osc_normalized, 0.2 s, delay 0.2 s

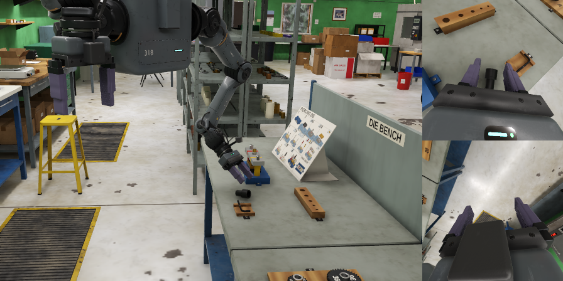R 353 -497 561, 0 0 -100, 0 -100 0, 94. L 167 386 89, 79 -2 -61, -2 -100 0, 52. Base. Camera 1008 -969 730, -58 76 -29, 79 61 3

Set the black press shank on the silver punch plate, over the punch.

[0.000, 0.000, 0.000, 0.000, 0.000, 0.000, -1.00, 0.001, -0.005, -0.008, 0.000, 0.000, 0.000, -0.10, 0.000, 0.000, 0.000]
